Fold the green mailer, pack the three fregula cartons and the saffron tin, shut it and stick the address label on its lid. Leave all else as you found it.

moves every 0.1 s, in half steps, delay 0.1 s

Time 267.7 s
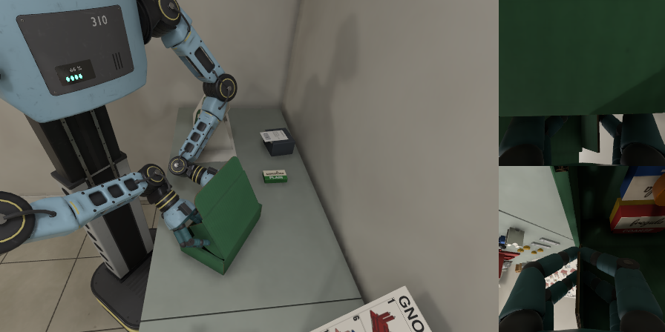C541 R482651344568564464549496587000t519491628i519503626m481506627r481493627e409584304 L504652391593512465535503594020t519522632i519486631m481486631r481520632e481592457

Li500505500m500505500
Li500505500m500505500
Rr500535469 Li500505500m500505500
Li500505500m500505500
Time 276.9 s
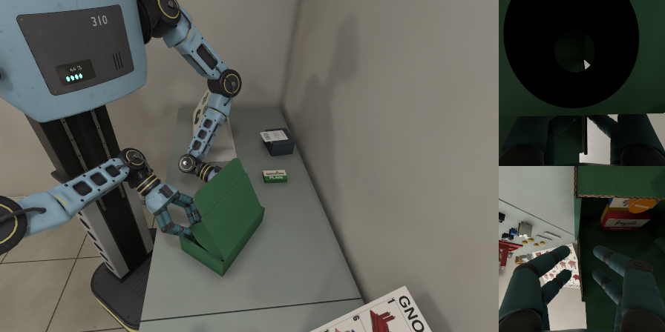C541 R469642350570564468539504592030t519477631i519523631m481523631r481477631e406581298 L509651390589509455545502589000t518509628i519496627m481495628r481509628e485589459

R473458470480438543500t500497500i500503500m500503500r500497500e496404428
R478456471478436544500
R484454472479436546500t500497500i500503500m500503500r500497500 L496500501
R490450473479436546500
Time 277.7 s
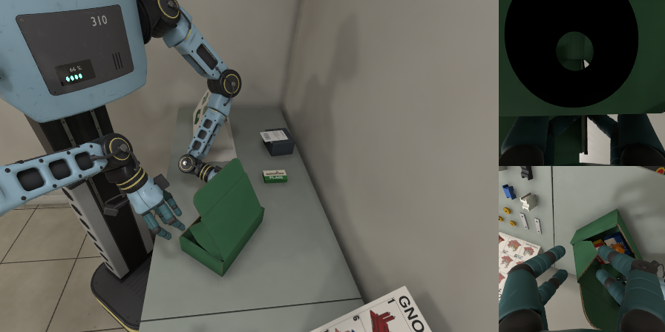C541 R463627340542591494456526586042t519471631i519529631m481529631r481471631e407546282 L509651390589509455545502589000t518509628i519496627m481495628r481509628e485589459

R561424482483444540500t500497500i500503500m500503500r500497500
R593418490485452536500
R608428517489462528500 Li500511494m500514492
R606450558492472519500i500501500m500501500r500499500
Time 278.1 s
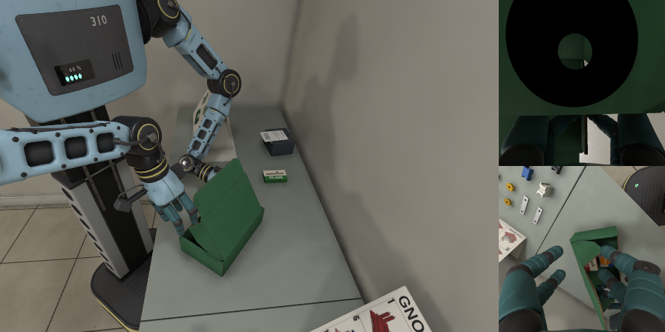C541 R474614337521598494426520564048t519468631i519532631m481532631r481468631e418533288 L509651390589509455545502589000t518509628i519496627m481495628r481509628e485589459

R592476593496482511500
R580496617498488507500e596510608
R572508629i500501500m500501500r500499500 Le500502497
R568512631498494501500
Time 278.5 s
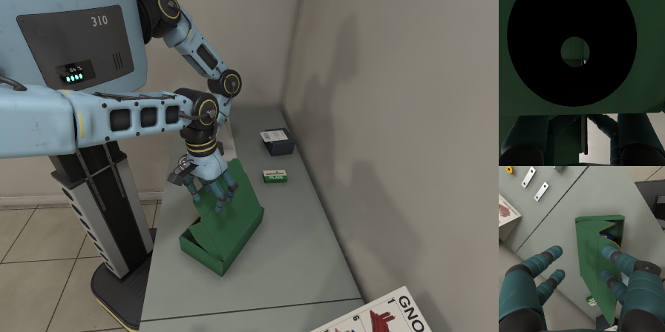C541 R491611353513599494418514555048t519468631i519532631m481532631r481468631e435534306 L509651390589509455546502589000t518509628i519496627m481495628r481508628e485589459

R568512631498494501500
R568514631498494501500
R553512608
R529506566
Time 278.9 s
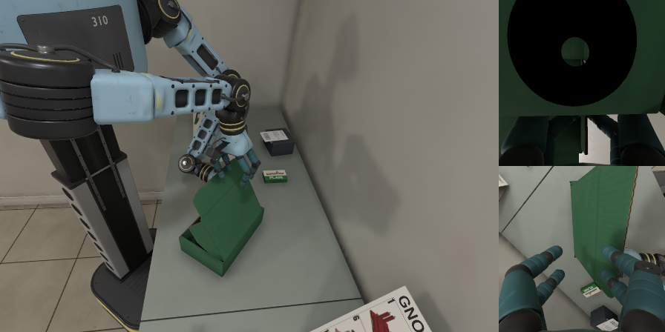C541 R503613376510599493415512551049t519468631i519533631m481533631r481467631e445540330 L509651390589509454546502589000t518509628i519496627m481495628r481508628e485589459

R509502526
hold
hold
R499500498
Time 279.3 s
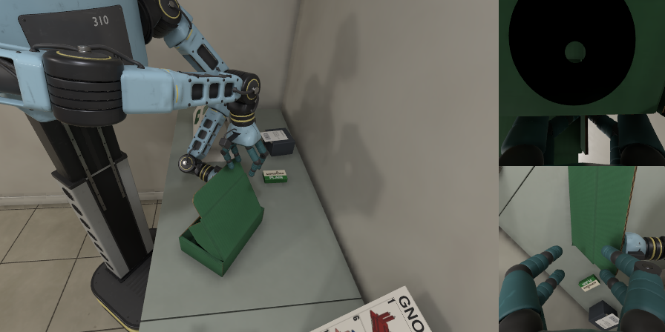C541 R506613381511599493415513551049t519468631i519533631m481533631r481467631e446541334 L509651390589509455546502589000t518509628i519495627m481494628r481508628e485589459

hold
hold
R487504502502500503500
R478512507505500506500
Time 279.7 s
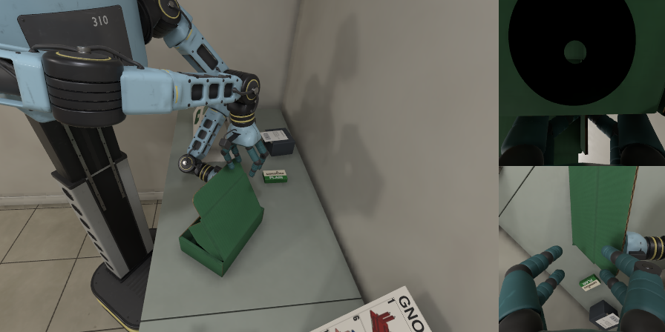C541 R506614382511599493415513551049t519468631i519533631m481533631r481467631e446541334 L509651390589509454546502589000t518509628i519495627m481494628r481508628e485589459

R472520509506500508500
R471528512504500509500
R473534510504500509500
R475540506506500511500
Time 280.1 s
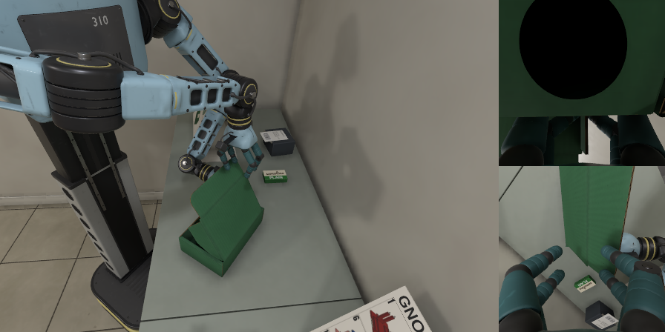C541 R502617383506600496415508552048t519468631i519531631m481531631r481467631e445544333 L509651390589509454546502589000t518509629i519495627m481494628r481508628e484589459

R477544500507500510500
R480548493506500508500i500504501m500504501
R482550483504500505500m500505501
R485548476m500504501r500501500
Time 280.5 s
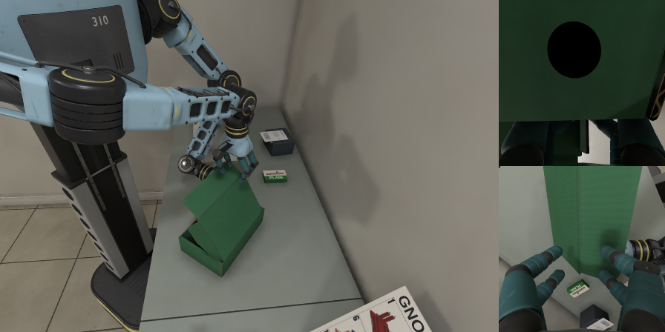C541 R499624384500600500415500552047t519468631i519531631m481530631r481467631e445549332 L508651390589508454546502589000t518509629i519495627m481494627r481507628e484589458

R487546470m500504501e495516486
R486544468t500501500i500500501m500500501
R490540467t500505499i500493499m500493499r500506499
R492536466t500509498i500485497m500485497r500513497
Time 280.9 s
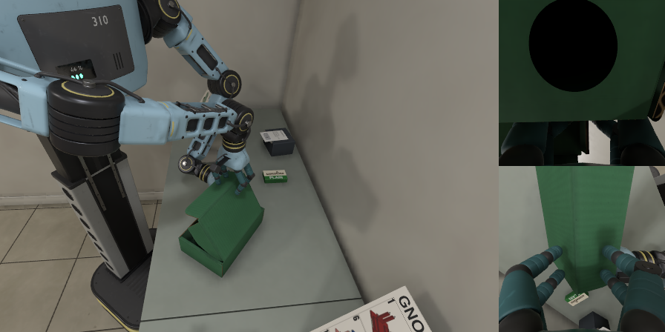C541 R497632379499600501415499552050t519468631i519534631m481534631r481468631e443552329 L509651390589508454546502589000t518509629i519495627m481494627r481507628e484589458

R496532468t500514497i500477495m500477495r500521495 Li500511495m500516492
R496528468t500506499i500489498m500488498r500509498
R495522474t500501501i500498500m500496500r500501501
Rt500499501r500499501
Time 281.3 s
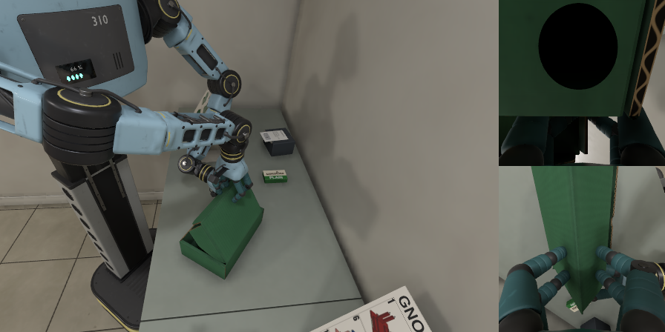C541 R497635375501600501414500552035t518475629i519526630m481527630r481477629e443553327 L508651390588509454546502589000t518509629i519495628m481493628r481506627e484589458

Rt500498501i500499500m500498500r500497501
Rt500499500i500500501m500498500r500498500
Rt500499500i500501500m500499500r500497500
Rt500499500m500499500 Lt500493497i500509496m500513494r500486492
